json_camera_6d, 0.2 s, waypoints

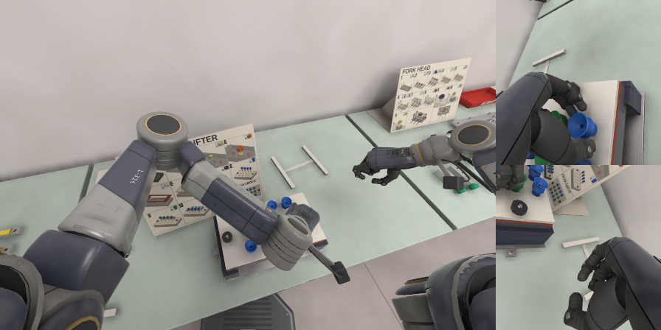R 361 47 571, 0 60 80, -91 -34 25, 7, tips 17 30 107, 18 63 108, 7 43 74, -10 40 66, -21 39 59. L 149 190 534, 0 59 81, -64 62 -46, 38, tips 15 -20 124, 24 -72 125, 6 -72 125, -10 -42 58, -22 -41 53. Base. Head 0 52. Camera 673, 0 -61 -79
{"right": {"position": [0.361, 0.047, 0.571], "rotation": [-0.422, 0.722, -0.548, -0.907, -0.337, 0.255], "gripper": 0.007, "thumb": [0.017, 0.030, 0.107], "index": [0.018, 0.063, 0.108], "middle": [0.007, 0.043, 0.074], "ring": [-0.010, 0.040, 0.066], "little": [-0.021, 0.039, 0.059]}, "left": {"position": [0.149, 0.190, 0.534], "rotation": [0.771, 0.516, -0.374, -0.637, 0.621, -0.456], "gripper": 0.038, "thumb": [0.015, -0.020, 0.124], "index": [0.024, -0.072, 0.125], "middle": [0.006, -0.072, 0.125], "ring": [-0.010, -0.042, 0.058], "little": [-0.022, -0.041, 0.053]}, "base": [0.000, 0.000, 0.000], "head": [0.000, 0.909]}

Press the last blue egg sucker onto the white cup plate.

{"right": {"position": [0.361, 0.047, 0.571], "rotation": [-0.422, 0.722, -0.548, -0.907, -0.336, 0.255], "gripper": 0.007, "thumb": [0.017, 0.030, 0.107], "index": [0.018, 0.063, 0.108], "middle": [0.007, 0.043, 0.073], "ring": [-0.010, 0.040, 0.066], "little": [-0.021, 0.039, 0.059]}, "left": {"position": [0.149, 0.190, 0.534], "rotation": [0.771, 0.516, -0.374, -0.637, 0.621, -0.457], "gripper": 0.040, "thumb": [0.015, -0.020, 0.124], "index": [0.024, -0.074, 0.125], "middle": [0.006, -0.073, 0.125], "ring": [-0.010, -0.041, 0.062], "little": [-0.021, -0.039, 0.058]}, "base": [0.000, 0.000, 0.000], "head": [-0.001, 0.907]}
